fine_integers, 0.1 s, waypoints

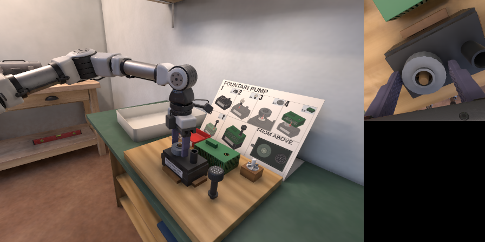R 759 -203 957, 0 1 -100, -19 -98 -1, 65. Base. Camera 464 -595 1259, 56 73 -39, 81 -59 4
75875,-20293,95718,-31168,3013,-45,6546,0,0,0

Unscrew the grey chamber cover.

75911,-20342,95774,-29286,11125,4,6546,-20,7,2
